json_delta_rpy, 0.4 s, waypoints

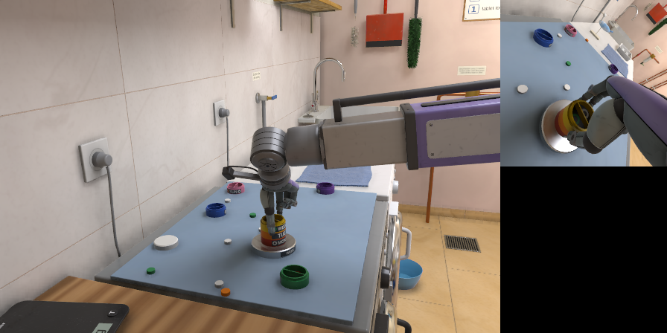R 660 119 925, 0 -2 -100, 43 -90 1, 48, tips 15 15 122, 26 78 123, 6 78 123, -8 29 64, -17 31 57. Base. Camera 188 813 1307, 58 -76 -28, -80 -60 -4

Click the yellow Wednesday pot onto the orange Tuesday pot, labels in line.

{"arm": {"position": {"x": -0.1, "y": 0.3, "z": -0.3}, "rotation": {"roll": 0.0, "pitch": -0.1, "yaw": 0.0}, "grip": 0.40, "thumb": {"thumb_x": 0.3, "thumb_y": -0.8, "thumb_z": 0.0}, "index": {"index_x": 0.0, "index_y": 1.3, "index_z": 0.2}, "middle": {"middle_x": 0.7, "middle_y": 0.1, "middle_z": 0.0}, "ring": {"ring_x": 0.0, "ring_y": 0.0, "ring_z": 1.0}, "little": {"little_x": 0.6, "little_y": 0.0, "little_z": 0.8}}, "base": {"forward": -0.1, "left": 0.1, "turn_left": 0.0}}
